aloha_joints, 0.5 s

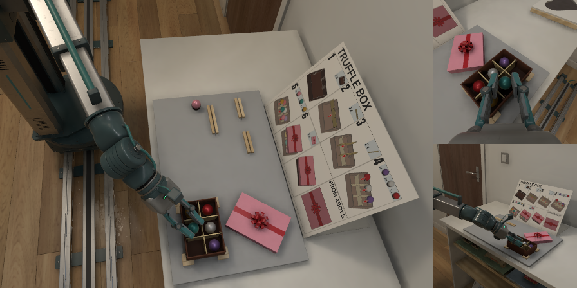R joints 70 80 149 146 -142 34 -48, 437 -829 70, 58 -58 -58, -71 -71 0, 26. Torso joints 642. Camera 388 -1014 837, 17 45 -88, 98 -18 9
[1.220, 1.397, 0.149, 0.146, -2.478, 0.594, -0.835, 0.28, 0.642]

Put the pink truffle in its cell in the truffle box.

[1.219, 1.404, 0.148, 0.145, -2.486, 0.599, -0.826, 0.32, 0.642]
